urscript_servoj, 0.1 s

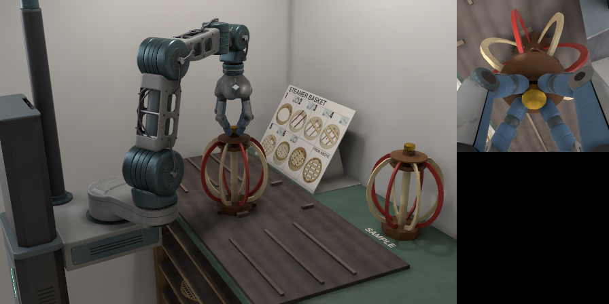R joints 70 -97 5 89 4 86 -86, 429 -4 271, 0 -1 -100, -32 95 -1, 24, tips 0 -20 157, 22 0 157, 0 23 157, -21 0 157. Torso joints 570. Base. Camera -318 -1316 753, 46 82 -35, 87 -49 -2
servoj([1.2135, -1.6868, 0.0939, 1.5552, 0.0750, 1.5003, -1.5011])
rq_move(217)
set_thumb([0.000, -0.020, 0.157])
set_index([0.022, 0.000, 0.157])
set_middle([0.000, 0.023, 0.157])
set_ring([-0.021, 0.000, 0.157])
set_torso([0.570])
set_base([0.000, 0.000, 0.0000])

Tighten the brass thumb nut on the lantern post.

servoj([1.2485, -1.7021, 0.1155, 1.5288, 0.0157, 1.5062, -0.9816])
rq_move(242)
set_thumb([0.000, -0.011, 0.154])
set_index([0.011, 0.000, 0.152])
set_middle([0.000, 0.009, 0.152])
set_ring([-0.008, 0.000, 0.152])
set_base([0.000, 0.000, -0.0002])
